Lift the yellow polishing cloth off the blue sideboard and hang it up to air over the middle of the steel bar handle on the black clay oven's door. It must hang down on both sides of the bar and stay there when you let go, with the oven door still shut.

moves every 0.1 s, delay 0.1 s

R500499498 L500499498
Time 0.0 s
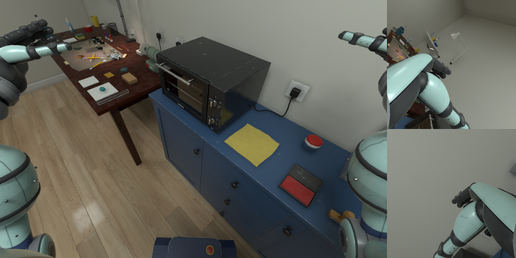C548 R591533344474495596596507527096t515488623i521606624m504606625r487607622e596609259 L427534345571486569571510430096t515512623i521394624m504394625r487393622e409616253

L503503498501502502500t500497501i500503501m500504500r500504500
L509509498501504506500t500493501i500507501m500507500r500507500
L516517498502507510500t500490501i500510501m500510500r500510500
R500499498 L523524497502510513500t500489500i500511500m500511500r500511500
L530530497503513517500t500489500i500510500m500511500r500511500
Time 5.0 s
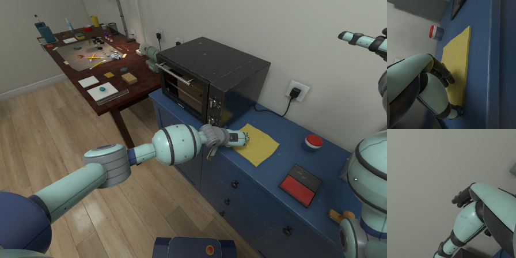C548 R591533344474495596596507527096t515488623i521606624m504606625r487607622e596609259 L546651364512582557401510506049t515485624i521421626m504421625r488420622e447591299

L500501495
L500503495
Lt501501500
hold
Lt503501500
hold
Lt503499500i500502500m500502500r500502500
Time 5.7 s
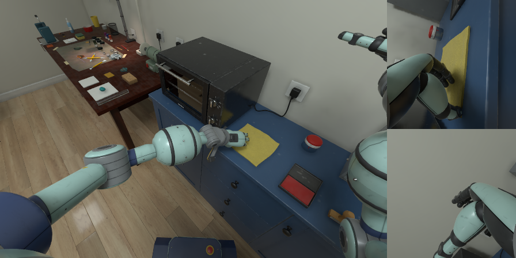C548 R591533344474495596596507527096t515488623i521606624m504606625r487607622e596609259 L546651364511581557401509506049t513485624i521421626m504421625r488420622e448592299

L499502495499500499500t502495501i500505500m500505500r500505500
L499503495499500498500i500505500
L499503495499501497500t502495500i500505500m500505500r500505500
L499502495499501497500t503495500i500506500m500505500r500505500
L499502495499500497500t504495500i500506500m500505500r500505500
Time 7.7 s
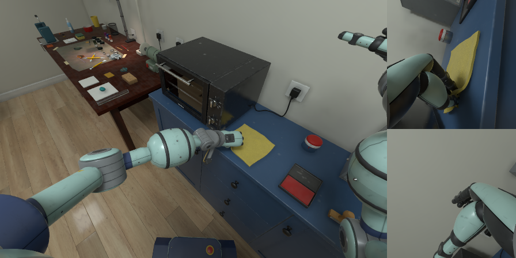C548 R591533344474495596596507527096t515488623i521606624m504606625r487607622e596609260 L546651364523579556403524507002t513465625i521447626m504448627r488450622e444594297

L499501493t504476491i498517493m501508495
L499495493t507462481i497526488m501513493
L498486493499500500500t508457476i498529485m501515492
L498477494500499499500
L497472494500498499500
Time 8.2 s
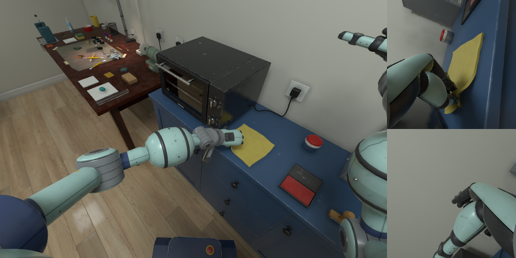C548 R591533344474495596596507527096t515488623i521606624m504606625r487607622e595609259 L545648363523580556403524506000t513463625i521449626m504449626r488453622e443594297

L496467494501497498500
L495461495501496498500
L494456495501494497500
L494450495501494497500
L493448495502494497500
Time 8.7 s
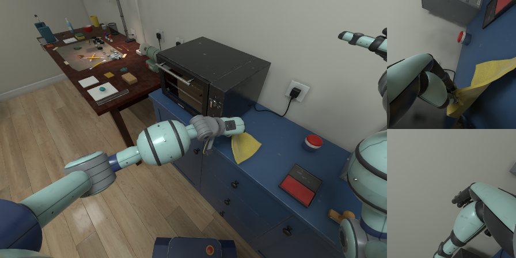C548 R591533344474495596596507527096t515488623i521606624m504606625r487607622e596609259 L542625362521578559404528497000t514463625i521449626m505449626r488453622e435596295

L494446495502494496500
L492447495501493496500
L489447495502492496500
L486448496502492496500
L483449496502491495500
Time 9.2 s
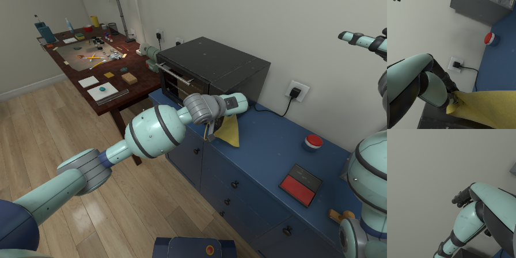C548 R591533344474495596596507527096t515488623i521606624m504606625r487607622e596609259 L536596360519574564408536486000t513463625i521449626m505449626r488453622e433594297

L480449496502490495500
L477451496502490495500
L474452497503490494500
L472454497503489494500
L470455499502488494500
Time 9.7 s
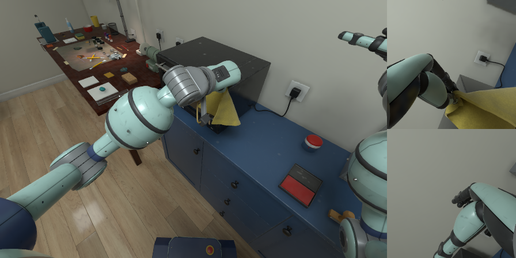C548 R591533344474495596596507527096t515488623i521606624m504606625r487607622e596609259 L525572360515570570415546472000t513463624i521449626m505449626r488453622e431591298

L469457501502488494500
L467459506502489494500
L465461511503489494500
L464467516503490495500
L464473521502492496500
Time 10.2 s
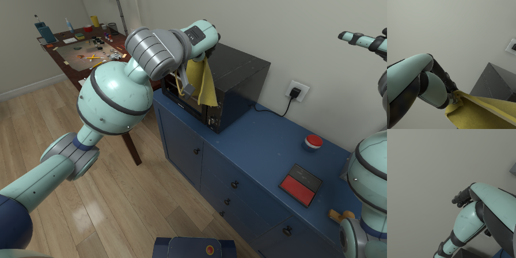C548 R591533344474495596596507527096t515488623i521606624m504606625r487607622e596609259 L504548365507565575430557457000t512463624i521450626m505448626r488453622e426584302

L466478526501493496500
L467482529501494496500
L469487532502495497500
L469491535502496498500
L470494536501497499500
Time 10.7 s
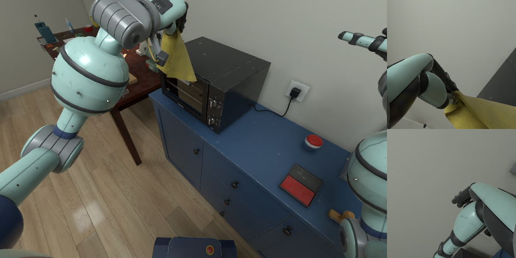C548 R591533344474495596596507527096t515488623i521606624m504606625r487607622e596609259 L487540383503564577438562451000t512463624i521450626m505448626r488453622e418579303

L470494535501497499500
L473495532501497498500
L476496529501497498500
L481496523
L484496518501498499500
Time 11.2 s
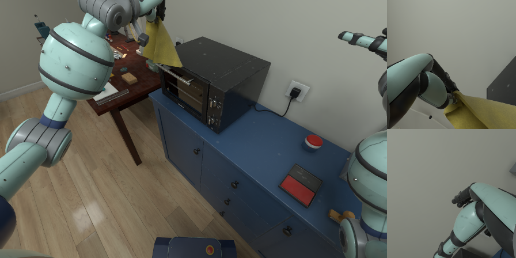C548 R591533344474495596596507527096t515488623i521606624m504606625r487607622e596609259 L473538400501563578442564449000t512463624i521450626m505448626r488453622e414574304

L488497513
L493498508
L496498504
hold
hold
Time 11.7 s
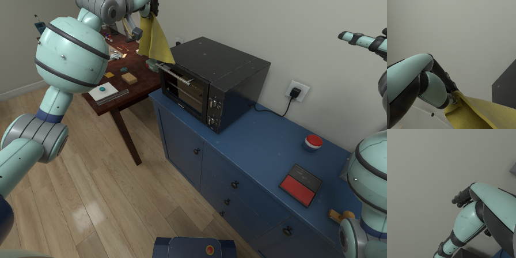C548 R591533344474495596596507527096t515488623i521606624m504606625r487607622e596609259 L469537406500563578443564449000t512463624i521450626m505448626r488453622e414572304

hold
hold
hold
L501498496
hold
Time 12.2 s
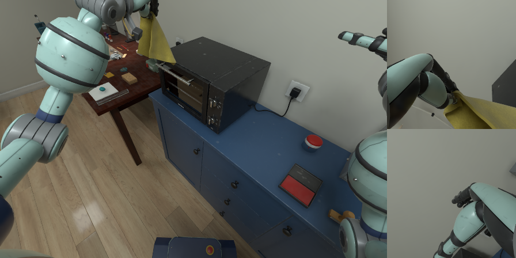C548 R591533344474495596596507527096t515488623i521606624m504606625r487607622e596609259 L469537405500563578443564449000t512463624i521450626m505448626r488453622e414572304

hold
hold
hold
hold
hold
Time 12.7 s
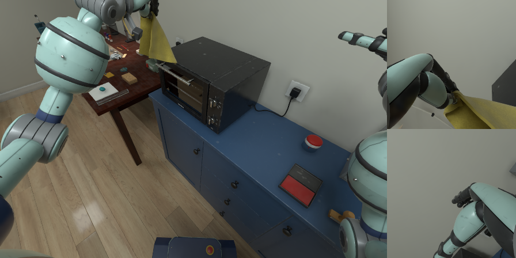C548 R591533344474495596596507527096t515488623i521606624m504606625r487607622e596609259 L469537405500563578443564449000t512463624i521450626m505448626r488453622e414572304

hold
hold
hold
hold
hold
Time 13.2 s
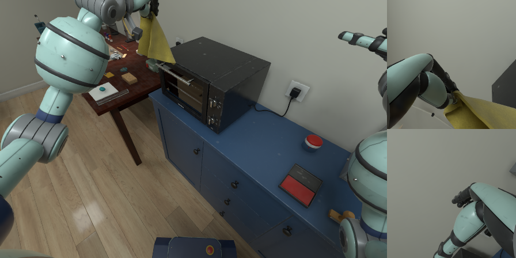C548 R591533344474495596596507527096t515488623i521606624m504606625r487607622e596609259 L469537405500563578443564449000t512463624i521450626m505448626r488453622e414572304

hold
hold
hold
hold
hold
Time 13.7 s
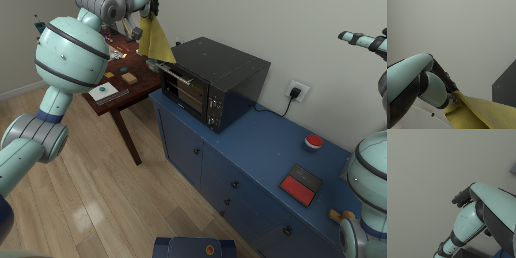C548 R591533344474495596596507527096t515488623i521606624m504606625r487607622e596609259 L469537405500563578443564449000t512463624i521450626m505448626r488453622e414572304

hold
hold
hold
hold
hold
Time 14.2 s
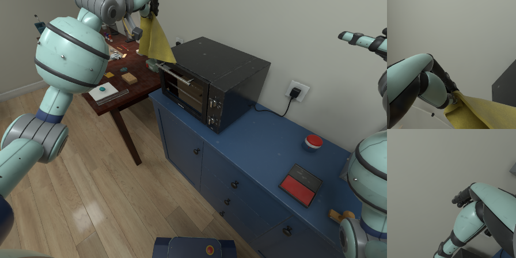C548 R591533344474495596596507527096t515488623i521606624m504606625r487607622e596609259 L469537405500563578443564449000t512463624i521450626m505448626r488453622e414572304

hold
hold
hold
hold
hold
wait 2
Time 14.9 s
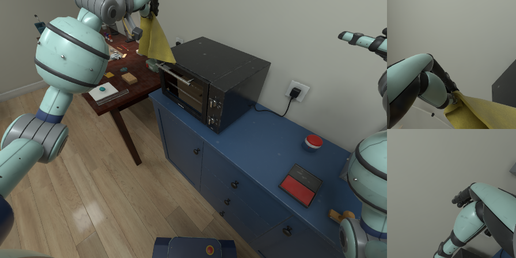C548 R591533344474495596596507527096t515488623i521606624m504606625r487607622e596609259 L469537405500563578443564449000t512463624i521450626m505448626r488453622e414572304

hold
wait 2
L500507499
L499515500
L500519501
L501520503499500501500
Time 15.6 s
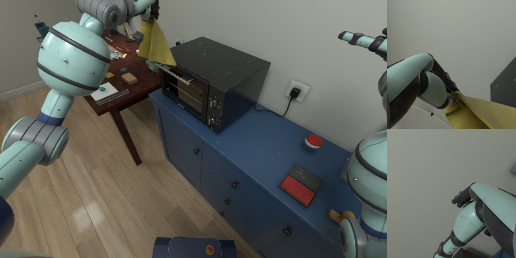C548 R591533344474495596596507527096t515488623i521606624m504606625r487607622e596609259 L469542406500563578443564449000t512463624i521450626m505448626r488453622e413576303

L505520504498500502500
L508520505498500502500
L510519506497500503500
L511517508497500504500
L514510510496500504500
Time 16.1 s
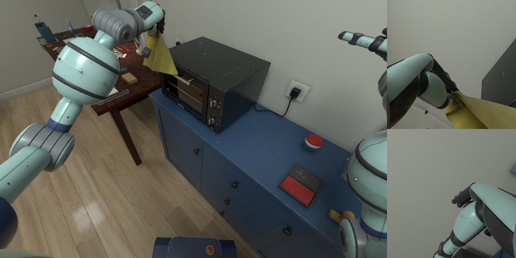C548 R591533344474495596596507527096t515488623i521606624m504606625r487607622e596609259 L472553409498566575441559446000t512463624i521450626m505448626r488453622e417577303

L517506512496500505500
L518502513496500505500
L519501513495500505500
L519500513495500505500
L519500513495500505500
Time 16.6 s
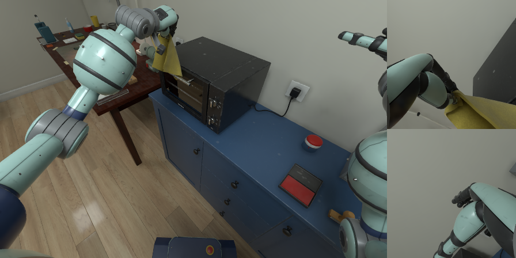C548 R591533344474495596596507527096t515488623i521606624m504606625r487607622e596609259 L481556417491571569436549441000t512463624i521450626m505448626r488453622e428569310

L518500513495500505500
L518500512496500505500
L515500509497500504500
L511500505497500503500
L505499501
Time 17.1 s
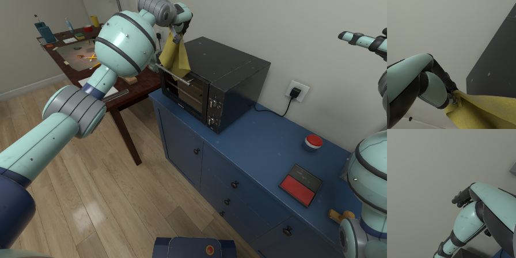C548 R591533344474495596596507527096t515488623i521606624m504606625r487607622e595609259 L490557425485576564432539438000t512463624i521450626m505448626r488453622e439559314

hold
hold
hold
hold
hold
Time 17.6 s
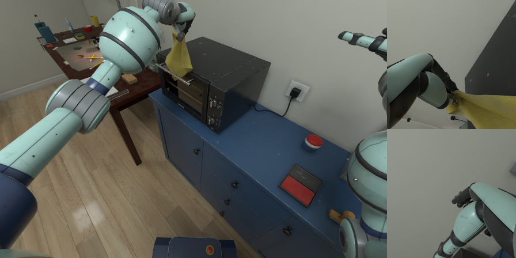C548 R591533344474495596596507527096t515488623i521606624m504606625r487607622e596609259 L491557425484576563432537437000t512463624i521450626m505448626r488453622e440558314

hold
hold
L500498497
hold
hold
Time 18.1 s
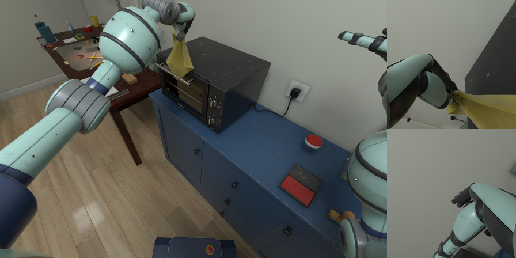C548 R591533344474495596596507527096t515488623i521606624m504606625r487607622e596609259 L491557425484576563432537437000t512463624i521450626m505448626r488453622e440558314

L500499497
hold
hold
hold
hold
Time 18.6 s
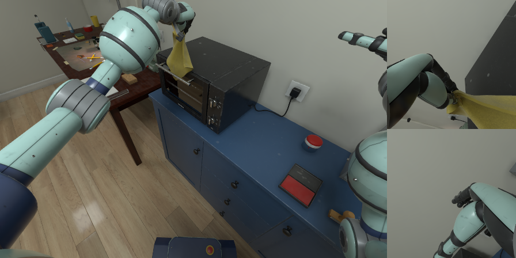C548 R591533344474495596596507527096t515488623i521606624m504606625r487607622e596609259 L491557425484576563432537437000t512463624i521450626m505448626r488453622e440558314

hold
hold
hold
hold
L494501492499500501500
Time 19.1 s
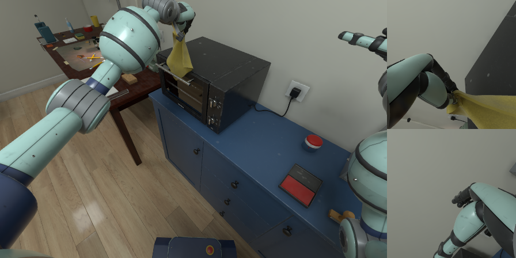C548 R591533344474495596596507527096t515488623i521606624m504606625r487607622e596609259 L491557425484576563432537437000t512463624i521450626m505448626r488453622e440558314

L489503487498500503500
L485505485497500503500
L484507484497500503500
L487513486
L491517489500500500500
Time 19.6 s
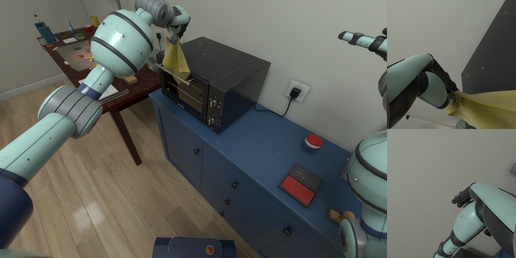C548 R591533344474495596596507527096t515488623i521606624m504606625r487607622e596609259 L484560419481577560430532436000t512463624i521450626m505449626r488453622e432563312

L492520492502500498500
L494521493503500497500
L495522494503500496500
L496522494504500495500
L495522494505500495500
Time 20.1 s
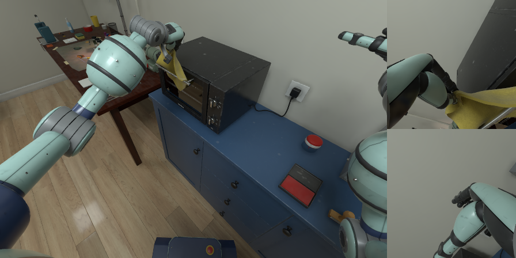C548 R591533344474495596596507527096t515488623i521606624m504606625r487607622e596609259 L481572417485576563432538438000t512463624i521450626m505448626r488453622e427575307

L494522492505500495500
L489519488505500495500
L484516484505500495500
L481515481504500495500
L481516481504500496500
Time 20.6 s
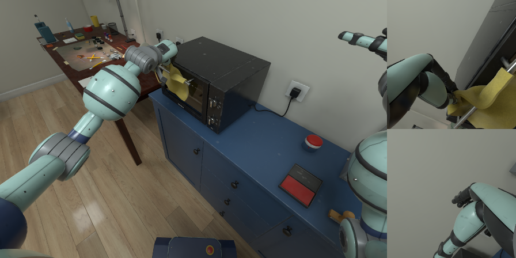C548 R591533344474495596596507527096t515488623i521606624m504606625r487607622e596609259 L475583412492571570436550442000t512463624i521450626m505448626r488453622e419588297

L483518482505500495500
L486521484506500494500
L488524487506500494500
L492525491505500495500
L497524496503500497500
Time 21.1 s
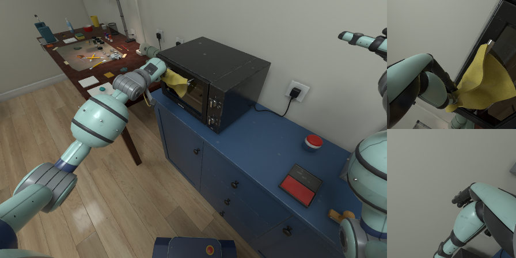C548 R591533344474495596596507527096t515488623i521606624m504606625r487607622e596609259 L468594404499564577442562447000t512463624i521450626m505448626r488453622e413600284

L503521500
L505516502501500499500
L504512501
L502506500500500500500
hold
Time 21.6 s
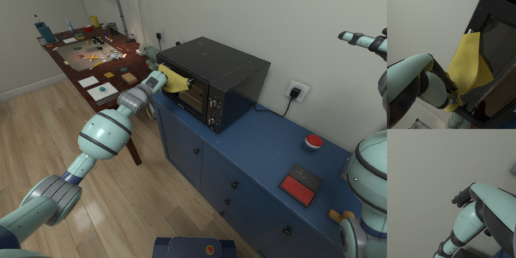C548 R591533344474495596596507527096t515488623i521606624m504606625r487607622e595609259 L468603405500563578444565448000t512462624i521450626m505448626r488453622e416603282

hold
hold
hold
hold
hold
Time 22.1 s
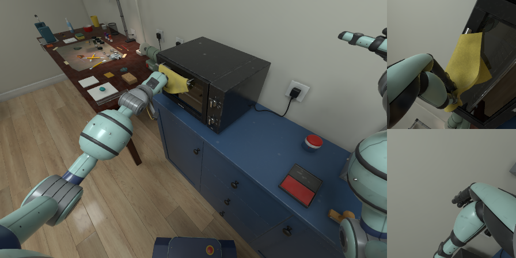C548 R591533344474495596596507527096t515488623i521606624m504606625r487607622e596609259 L469604405500563578444564448000t512462624i521450626m505448626r488453622e416603282

hold
hold
L499491497
L498482496
L497475495
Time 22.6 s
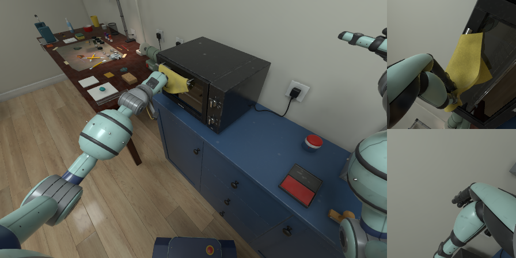C548 R591533344474495596596507527096t515488623i521606624m504606625r487607622e596609259 L468601405500563578443564448000t512462624i521450626m505448626r488453622e415602283

L496472494
L497469495
L500470498499500501500
L503471501
L506471503499500501500
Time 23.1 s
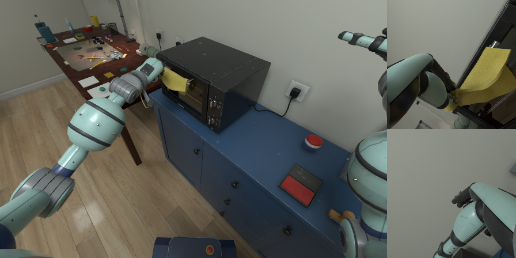C548 R591533344474495596596507527096t515488623i521606624m504606625r487607622e596609259 L467586404500563577443563448000t512463624i521450626m505448626r488453622e412596287

L508472504498500502500
L508471505
L509472506498500502500
L511474508498500502500
L513475509498500503500
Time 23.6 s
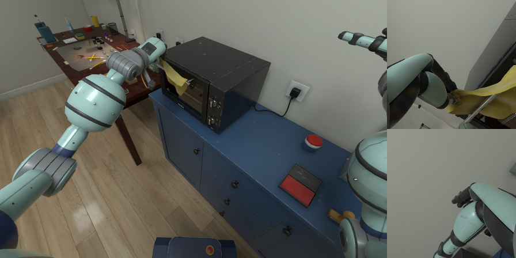C548 R591533344474495596596507527096t515488623i521606624m504606625r487607622e596609259 L471573407498566576441560446000t512463624i521450626m505448626r488453622e414589295

L515478511497501503500
L517479512497501503500
L518482513498500503500
L519488514498500502500
L518493514498500502500
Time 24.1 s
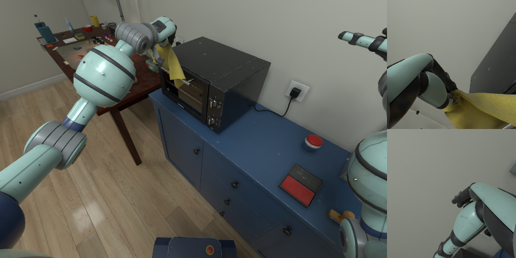C548 R591533344474495596596507527096t515488623i521606624m504606625r487607622e596609259 L480562416494569572438554443000t512463624i521450626m505448626r488453622e425575306

L515496511
L511498507500500501500
L505499502
L501499499
hold
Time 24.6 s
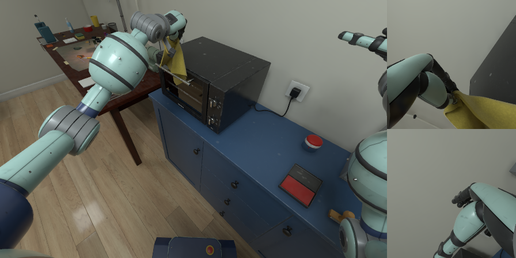C548 R591533344474495596596507527096t515488623i521606624m504606625r487607622e595609259 L486561421492570571437551442000t512463624i521450626m505448626r488453622e430571309

hold
hold
hold
hold
hold
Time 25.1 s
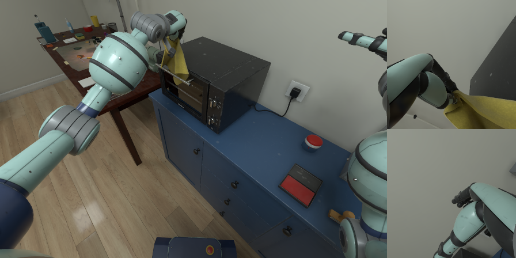C548 R591533344474495596596507527096t515488623i521606624m504606625r487607622e596609259 L486561421493570571437552442000t512463624i521450626m505448626r488453622e431571309

hold
hold
hold
hold
hold
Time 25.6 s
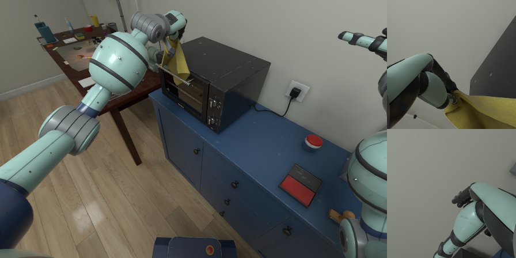C548 R591533344474495596596507527096t515488623i521606624m504606625r487607622e596609259 L486561421493570571437552442000t512463624i521450626m505448626r488453622e431571309

hold
hold
hold
hold
hold
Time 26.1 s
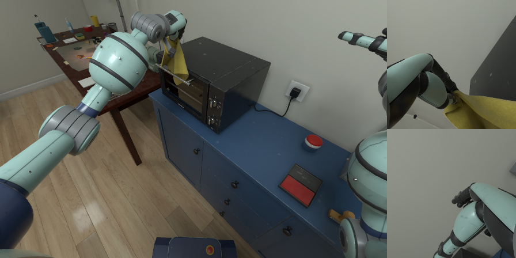C548 R591533344474495596596507527096t515488623i521606624m504606625r487607622e596609259 L486561421493570571437552442000t512463624i521450626m505448626r488453622e431571309

hold
hold
hold
hold
hold
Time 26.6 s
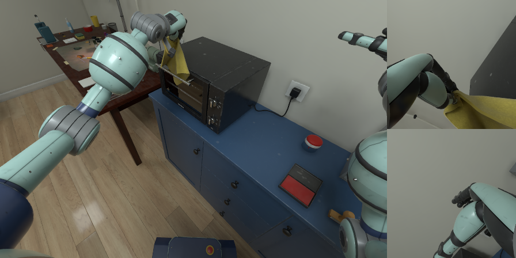C548 R591533344474495596596507527096t515488623i521606624m504606625r487607622e596609259 L486561421493570571437552442000t512463624i521450626m505448626r488453622e431571309

hold
hold
hold
hold
hold
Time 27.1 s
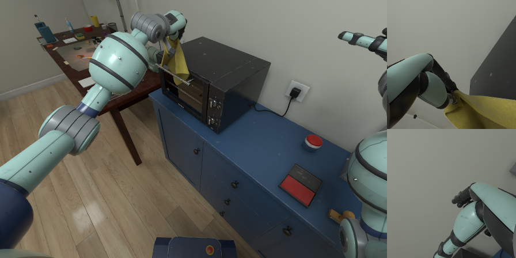C548 R591533344474495596596507527096t515488623i521606624m504606625r487607622e596609259 L486561421493570571437552442000t512463624i521450626m505448626r488453622e431571309

hold
hold
hold
hold
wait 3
L499505497499500501500
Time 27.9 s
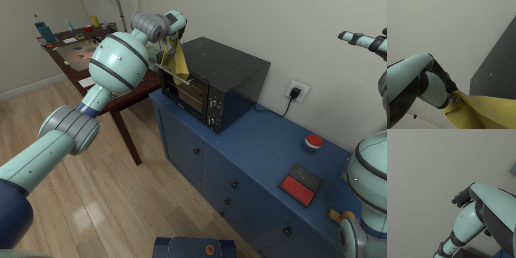C548 R591533344474495596596507527096t515488623i521606624m504606625r487607622e596609259 L486561421493570571437552442000t512463624i521450626m505448626r488453622e431571309

L498511495498500502500
L497515495497500503500
L496516495497500503500
L496516494498500502500
L496516494499500501500
